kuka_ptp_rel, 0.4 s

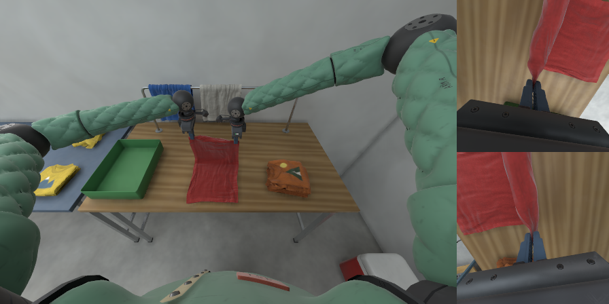R joints 107 25 -125 105 -88 58 -14, 749 -38 180, 9 0 -100, 100 1 9, 5. L joints 76 47 -83 109 -105 88 -28, 757 191 203, 7 0 -100, -100 0 -7, 4. Torso joints 770. Base. Head 0 46. Camera 148 2 729, 69 0 -73, 0 -100 0

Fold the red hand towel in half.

R: PTP_REL {A1 0.04, A2 2.05, A3 -0.28, A4 9.63, A5 -13.98, A6 -0.31, A7 13.48}
R: GRIP(4.2)
L: PTP_REL {A1 -1.72, A2 3.90, A3 -0.53, A4 10.07, A5 -6.20, A6 -1.64, A7 6.91}
L: GRIP(4.0)
SET_torso({t1 -1.4})
